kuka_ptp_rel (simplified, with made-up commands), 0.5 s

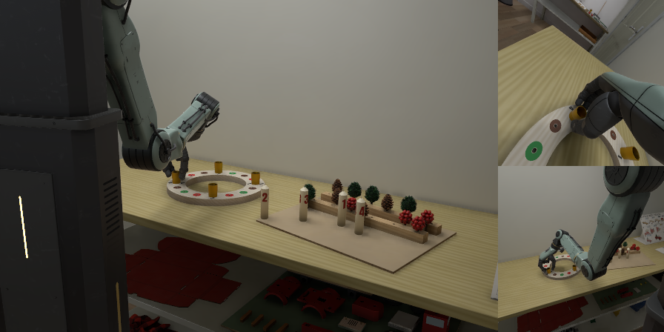R joints 4 18 88 34 -90 -63, 618 82 56, 1 0 -100, 44 90 0, 33, tips 19 30 149, 31 83 150, 9 82 149, -13 48 80. Torso joints 647. Base. Camera -813 -559 506, 93 26 -26, 27 -96 1

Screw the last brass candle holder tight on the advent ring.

PTP_REL {A1 -0.11, A2 8.31, A3 -13.18, A4 3.47, A5 -10.86, A6 -23.39}
GRIP(21.7)
SET_thumb({thumb_x 0.2, thumb_y 7.0, thumb_z 0.0})
SET_index({index_x 0.0, index_y -6.9, index_z 0.0})
SET_middle({middle_x -0.8, middle_y -5.1, middle_z 0.1})
SET_ring({ring_x 0.0, ring_y 0.0, ring_z 0.7})
